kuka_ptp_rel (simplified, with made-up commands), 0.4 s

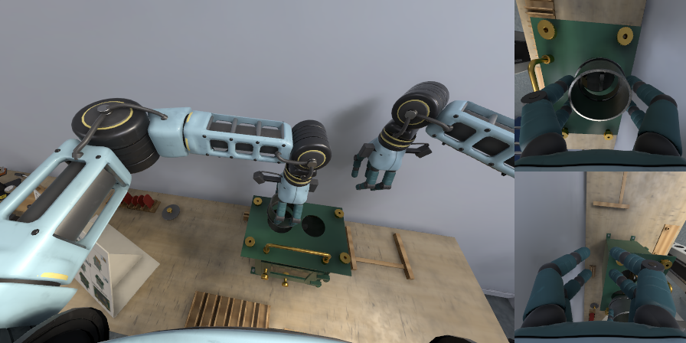R joints 90 63 -84 109 -88 95 46, 453 -269 386, 0 0 -100, -100 0 0, 26, tips 19 -21 131, 19 21 131, -19 21 131, -19 -21 131. L joints 94 5 -96 95 -87 89 87, 380 -55 347, 1 8 -100, 100 -5 1, 68, tips 19 42 131, 19 -43 131, -19 -43 131, -19 42 131. Torso joints 850. Base. Camera 132 3 785, 64 4 -77, 6 -100 0

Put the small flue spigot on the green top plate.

R: PTP_REL {A1 0.03, A2 -0.19, A3 -0.01, A4 -0.02, A5 -0.01, A6 0.06, A7 0.17}
R: GRIP(26.3)
L: PTP_REL {A1 -0.42, A2 -3.22, A3 -2.58, A4 -1.88, A5 -1.07, A6 1.54, A7 -1.25}
L: GRIP(52.7)
